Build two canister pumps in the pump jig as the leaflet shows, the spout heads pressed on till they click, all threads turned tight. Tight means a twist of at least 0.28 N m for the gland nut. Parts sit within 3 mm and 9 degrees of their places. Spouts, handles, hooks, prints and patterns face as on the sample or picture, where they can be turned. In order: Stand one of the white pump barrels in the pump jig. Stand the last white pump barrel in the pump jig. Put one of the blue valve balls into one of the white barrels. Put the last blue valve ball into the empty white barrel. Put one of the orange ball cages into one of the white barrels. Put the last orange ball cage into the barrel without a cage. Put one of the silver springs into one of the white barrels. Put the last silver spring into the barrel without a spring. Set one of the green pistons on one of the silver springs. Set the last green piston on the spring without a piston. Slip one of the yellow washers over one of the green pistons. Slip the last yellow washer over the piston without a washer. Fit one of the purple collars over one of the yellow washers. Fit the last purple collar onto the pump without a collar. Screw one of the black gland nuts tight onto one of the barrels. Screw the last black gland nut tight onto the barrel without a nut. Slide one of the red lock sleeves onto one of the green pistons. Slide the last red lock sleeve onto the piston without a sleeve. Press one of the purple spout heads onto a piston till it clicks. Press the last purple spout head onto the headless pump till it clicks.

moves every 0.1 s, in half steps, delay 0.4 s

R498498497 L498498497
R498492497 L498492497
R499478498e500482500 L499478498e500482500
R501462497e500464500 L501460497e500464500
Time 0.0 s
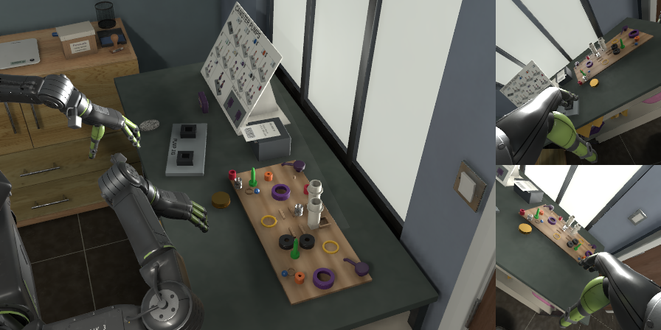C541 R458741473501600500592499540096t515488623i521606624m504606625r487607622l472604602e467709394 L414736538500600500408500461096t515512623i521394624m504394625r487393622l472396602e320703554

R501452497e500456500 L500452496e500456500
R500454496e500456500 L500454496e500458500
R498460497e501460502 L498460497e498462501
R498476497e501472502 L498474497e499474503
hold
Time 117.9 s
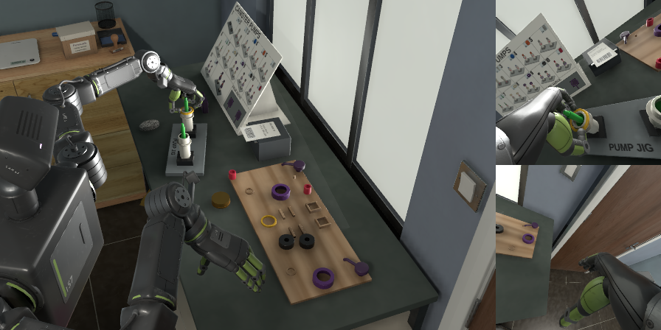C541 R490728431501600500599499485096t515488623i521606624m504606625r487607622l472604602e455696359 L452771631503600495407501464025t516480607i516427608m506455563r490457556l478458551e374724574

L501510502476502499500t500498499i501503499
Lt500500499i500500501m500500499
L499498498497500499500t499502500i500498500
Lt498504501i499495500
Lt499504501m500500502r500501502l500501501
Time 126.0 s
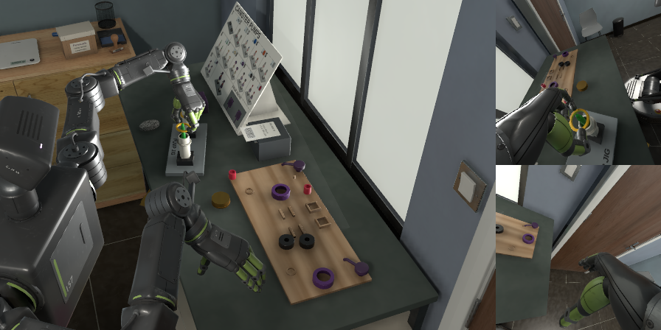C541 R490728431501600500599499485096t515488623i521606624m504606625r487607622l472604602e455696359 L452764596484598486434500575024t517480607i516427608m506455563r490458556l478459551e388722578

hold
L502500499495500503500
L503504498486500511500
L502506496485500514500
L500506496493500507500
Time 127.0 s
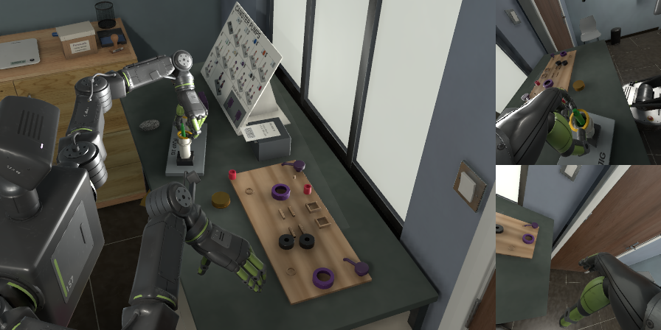C541 R490728431501600500599499485096t515488623i521606624m504606625r487607622l472604602e455696359 L453770596478595477434503575024t516480607i516427608m506455563r490457556l478459551e394722579

L499504498512500485500
L499502498509500488500
hold
hold
hold
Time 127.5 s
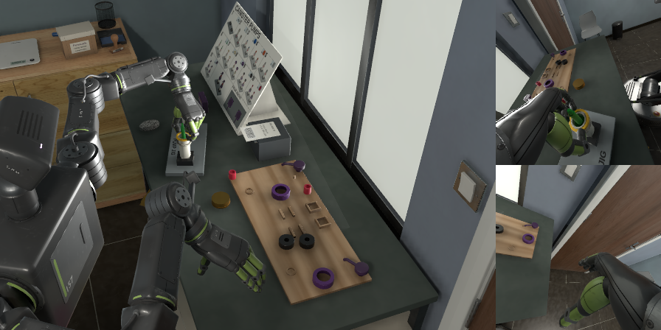C541 R490728431501600500599499485096t515488623i521606624m504606625r487607622l472604602e455696359 L452771595484597483434502575024t516480607i516427608m506455563r490457556l478459551e389722578

L501504497499500503500
L499510498497500507500t500493498i501507498
L499508498t500498499i500502499
Lt500501500i500499500
Lt499503500i499497500
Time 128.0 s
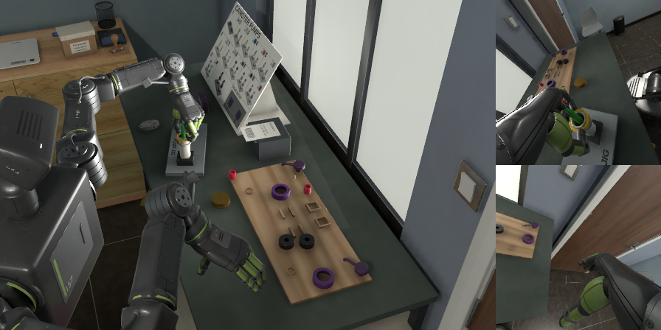C541 R490728431501600500599499485096t515488623i521606624m504606625r487607622l472604602e455696359 L452772595488598486434503575024t516480607i516427608m506455563r490457556l478459551e386723578

Lt499505501i500495500
Lm500501504r500501502l500501502
Li500498500m500502507r500502506l501502505
Lt501500500m500501508r500501504l500501504
L499492498m500500506r501503504
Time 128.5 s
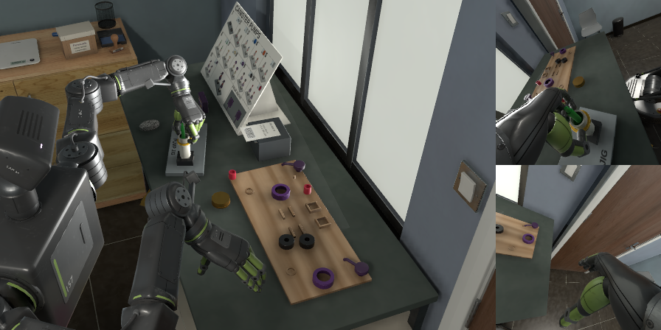C541 R490728431501600500599499485096t515488623i521606624m504606625r487607622l472604602e455696359 L452773595485598485434502575027t516482607i516425608m506455563r490457556l478459551e388723578

L499460498m500500505r500502504l500500502
L499428498m500500503
L498412497r500500502
L498416497r500499502l501500502e511492503
L499448498e513502502
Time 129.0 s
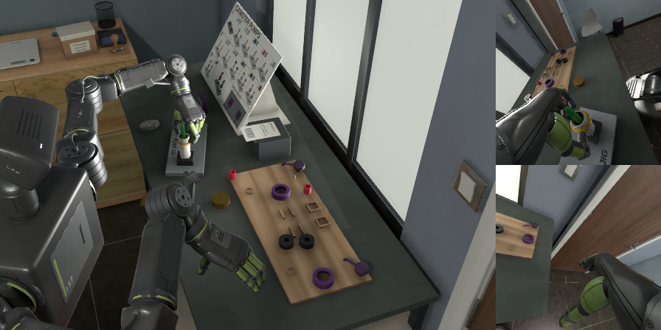C541 R490728431501600500599499485096t515488623i521606624m504606625r487607622l472604602e455696359 L452772596485598485434502575031t516485608i516422608m506457572r490460562l478460555e388723578

L499482498e508502502
Ll500500501
hold
Ll500501501
Lt501502503i500497505m500500504r500500501
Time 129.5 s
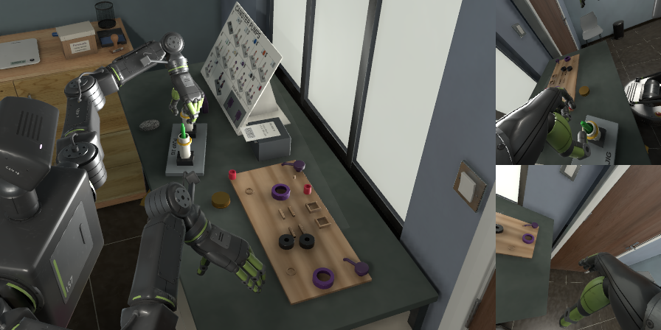C541 R490728431501600500599499485096t515488623i521606624m504606625r487607622l472604602e455696359 L452754595486598485434502575030t516484607i516422608m506457574r490460565l479460558e389721578

Lt502508512i500488514m499497521r500502512l501502505
Lt501518515i502479516m498476542r498488541l501500525
Lt497523511i504478509m498445544r495457553l497476545
Lt499518504i505487502m499448528r497434539l492441539
Lt500510500m500462508r500452515l492438516
Lt500504499i502498500m500483500r502474500l496463497
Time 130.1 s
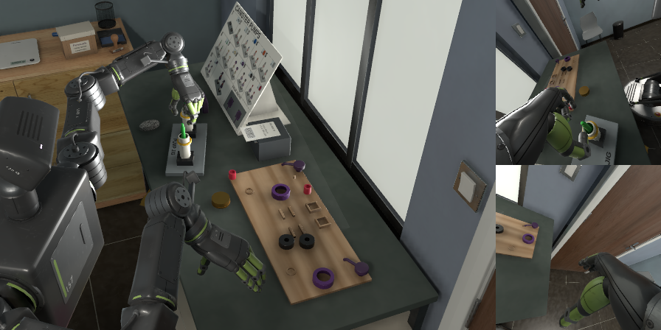C541 R490728431501600500599499485096t515488623i521606624m504606625r487607622l472604602e455696359 L452754595485598485434502575035t517487612i516417615m506457581r490461569l479462561e389721578

Lt499502500r501489499l500485493
Lr500493499l500493497
Ll500493497
Li500501500
hold
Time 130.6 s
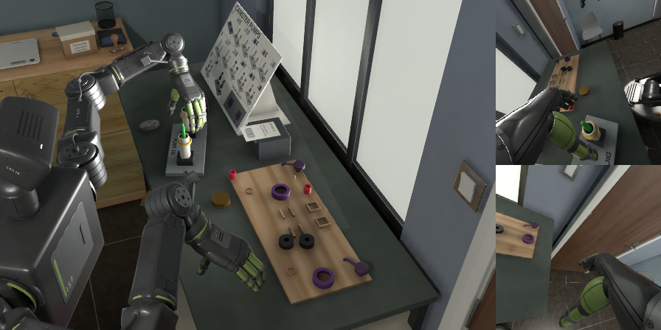C541 R490728431501600500599499485096t515488623i521606624m504606625r487607622l472604602e455696359 L452754595485598485434502575096t516511623i521394624m504397625r488400623l472403606e389721578

hold
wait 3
L514486480t500484501i500517501m500512500r500512500l500510505
L529474459502500499500
L547478436503500498500t500486500i500514500m500512500r500511500l500510504
L559492419503500498500i500505500r500510500
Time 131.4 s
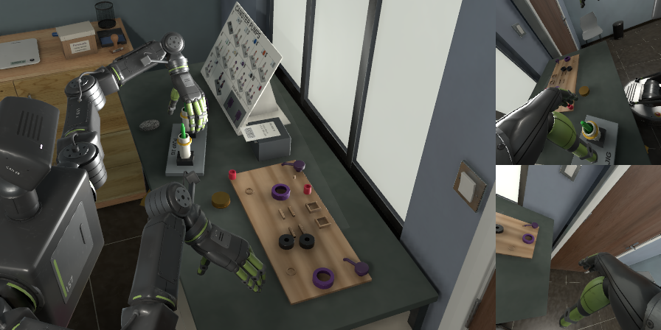C541 R490728431501600500599499485096t515488623i521606624m504606625r487607622l472604602e455696359 L452754595485598485434502575096t515512623i521395624m504394625r488393622l473397603e389721578

L565500411502500496500t500496500m500505500r500505500l500503501
L565504411502500496500m500505500r500505500
L565508411502500496500
L564510414504500495500m500503500
L564512414l500501500
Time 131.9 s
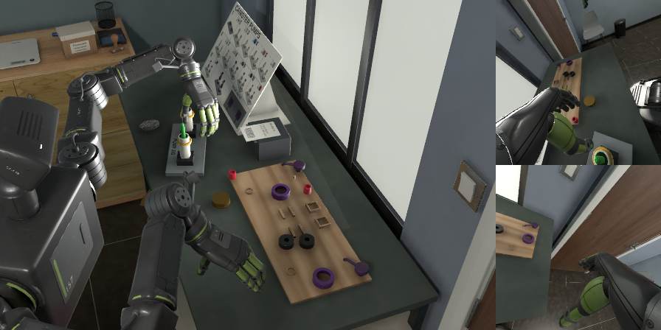C541 R490728431501600500599499485096t515488623i521606624m504606625r487607622l472604602e455696359 L464751581486598487434501575070t515495624i521413625m504408625r488410622l473409608e390721579

L563514412501500494500
L563514412503500493500
L564516414
L563518412502498496500
L562518413504498495500
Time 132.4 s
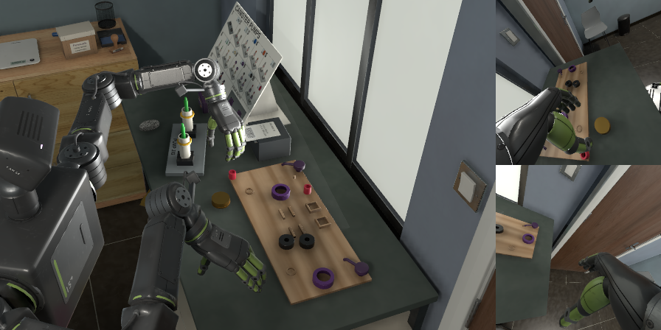C541 R490728431501600500599499485096t515488623i521606624m504606625r487607622l472604602e455696360 L483754557489599490435500576065t515493624i521413625m504413625r488413622l473411609e400719580

L563518415504500495500
L564518414504500495500
L563520415502500496500
Re501500502 L562522413501500494500e581496467
L562522413503500493500
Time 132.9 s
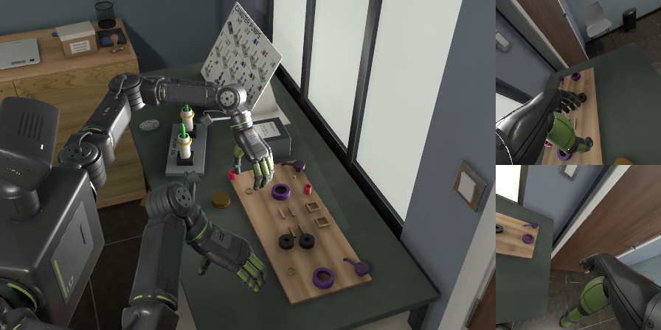C541 R490728431501600500599499485096t515488623i521606624m504606625r487607622l472604602e455696360 L502760534492599493434500575065t515493624i521413625m504413625r488413622l472411609e418719578

L561520416504500495500
L561526416504500495500
L562528417
L560530418502500496500
L561532416504500495500
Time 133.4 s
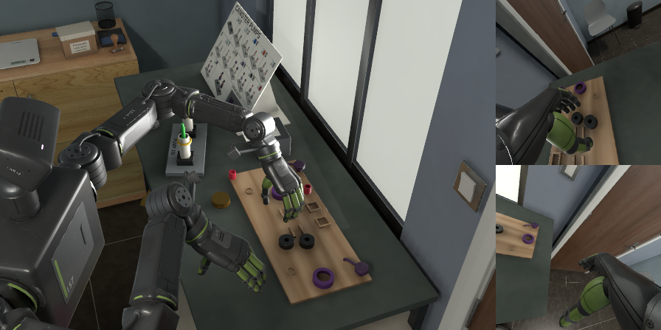C541 R490728431501600500599499485096t515488623i521606624m504606625r487607622l472604602e455696360 L521766510495600496434500575065t515493624i521413625m504413625r488413622l472411609e441719570

L559536419504500495500e563508426
L553538425503500493500
L539536445
L524534466
L510520487501498497500
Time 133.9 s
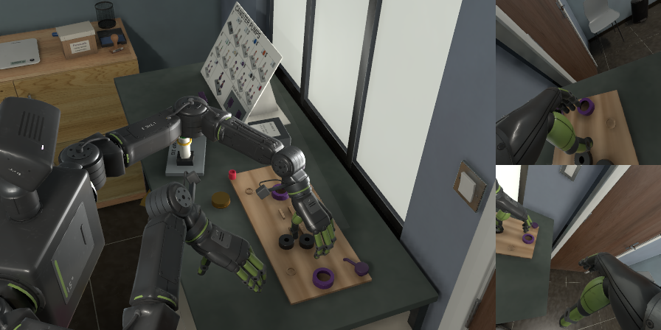C541 R490728431501600500599499485096t515488623i521606624m504606625r487607622l472604602e455696360 L539775488498600499435500576065t515493624i521413625m504413625r488413622l472411609e462721554

hold
L497496499
hold
hold
hold
